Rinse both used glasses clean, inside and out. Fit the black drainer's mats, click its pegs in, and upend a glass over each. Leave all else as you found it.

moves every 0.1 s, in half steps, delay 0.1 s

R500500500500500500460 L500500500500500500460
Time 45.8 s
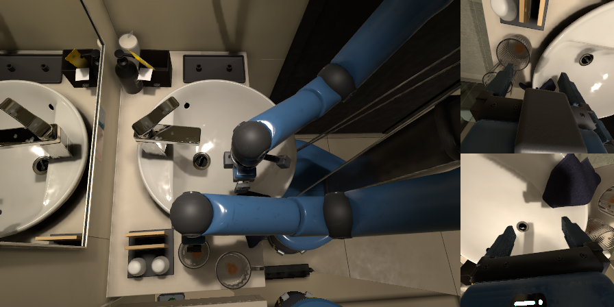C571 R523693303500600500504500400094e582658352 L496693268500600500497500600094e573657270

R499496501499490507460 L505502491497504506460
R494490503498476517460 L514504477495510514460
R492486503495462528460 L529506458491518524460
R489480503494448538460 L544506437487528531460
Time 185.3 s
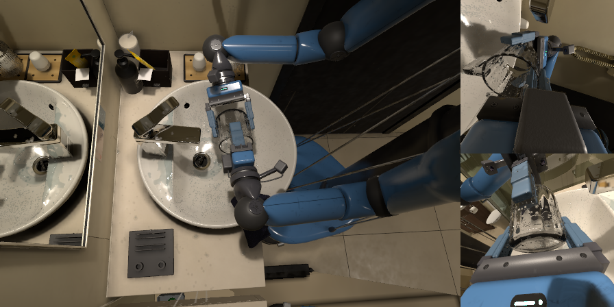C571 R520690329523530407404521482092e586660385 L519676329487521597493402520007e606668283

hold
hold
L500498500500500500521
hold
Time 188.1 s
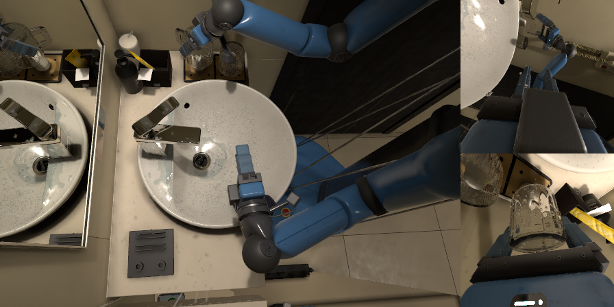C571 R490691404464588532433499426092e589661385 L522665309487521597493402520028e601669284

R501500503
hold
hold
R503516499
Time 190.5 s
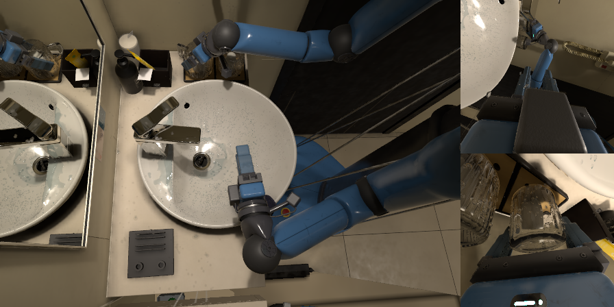C571 R490713406462586533434500425092e592663386 L522665308487521597493402520028e601669284

hold
hold
hold
hold
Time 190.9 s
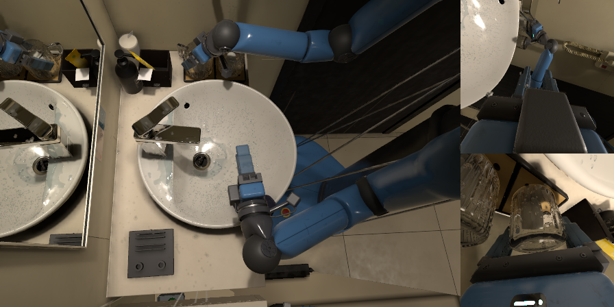C571 R490713406462586533434500425092e593663386 L522665308487521597493402520028e601669284

hold
hold
hold
hold
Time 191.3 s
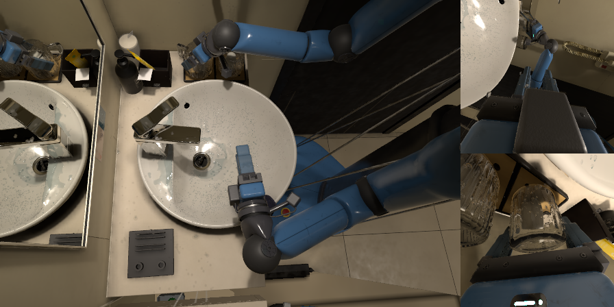C571 R490713406462586533434500425092e593663386 L522665308487521597493402520028e601669284

hold
hold
hold
hold
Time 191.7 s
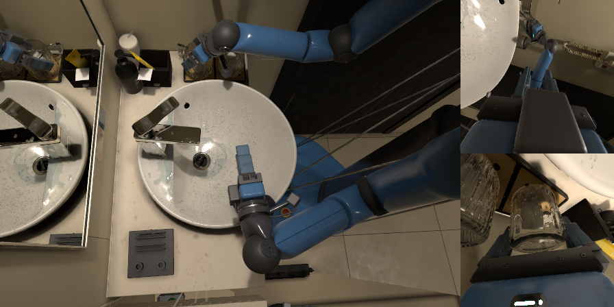C571 R490713406462586533434500425092e593663386 L522665308487521597493402520028e601669284

R500502500501500498510
hold
R500490500
R500470500
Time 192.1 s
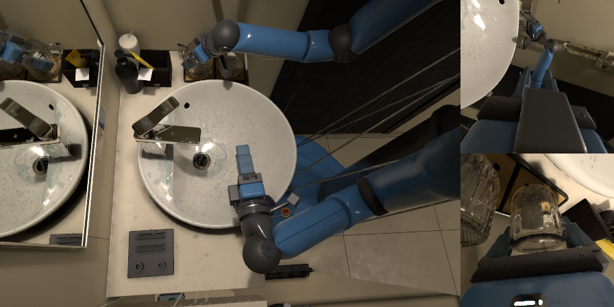C571 R491713406462587533434500425093e592663386 L522665308487521597493402520028e601669284

R500448500
R500434500
R504432495
R513436491
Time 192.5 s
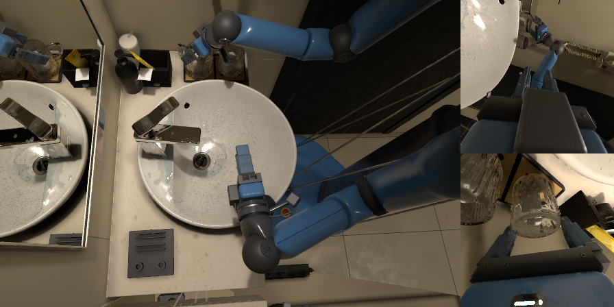C571 R491701406463587533434500425094e591663385 L522665308487521597493402520028e601669284

R526442482
R543448470
R547454467
R540464472
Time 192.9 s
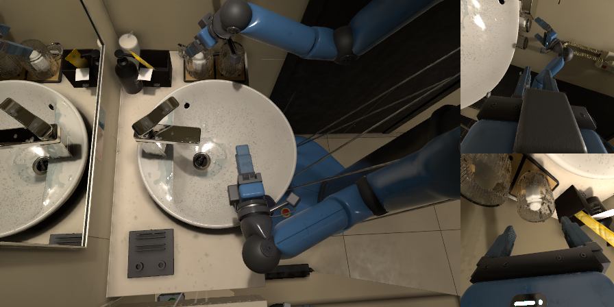C571 R498689401463587533434500425094e596664384 L522665308487521597493402520028e601669284

R523476484
R510492494
hold
hold
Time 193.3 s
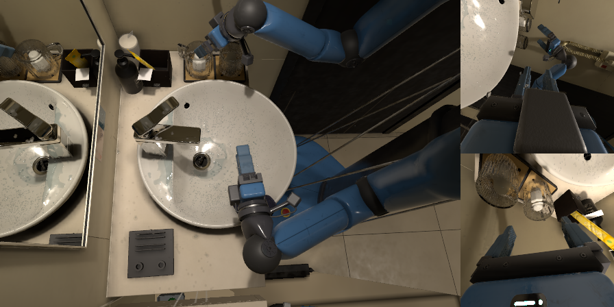C571 R502685398463587533434500425094e598665383 L522665308487521597493402520028e601669284

hold
R500498500
hold
hold
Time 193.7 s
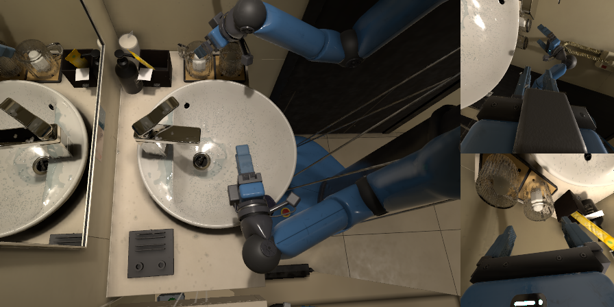C571 R502685398463587533434501425094e597665383 L522665308487521597493402520028e601669284

hold
hold
hold
hold
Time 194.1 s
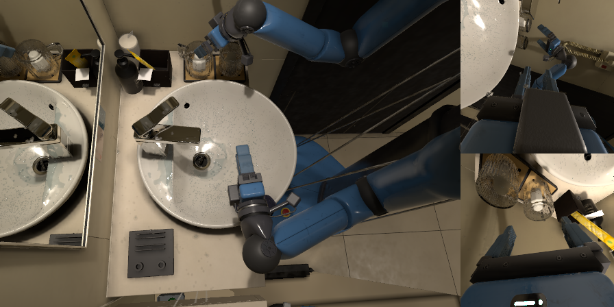C571 R502685398463587533434501425094e597665383 L522665308487521597493402520028e601669284

hold
hold
hold
hold
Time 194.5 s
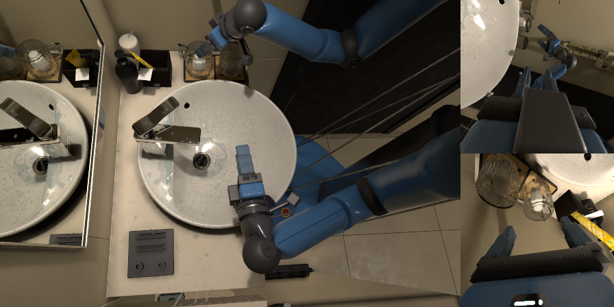C571 R502685398463587533434500425094e597665383 L522665308487521597493402520028e601669284

hold
hold
hold
hold
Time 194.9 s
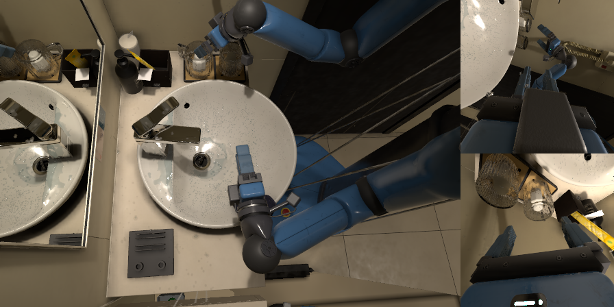C571 R502685398463587533434501425094e597665383 L522665308487521597493402520028e601669284

hold
hold
hold
hold
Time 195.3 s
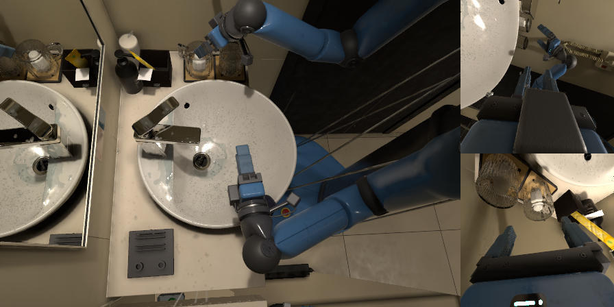C571 R502685398463587533434501425094e597665383 L522665308487521597493402520028e601669284

done
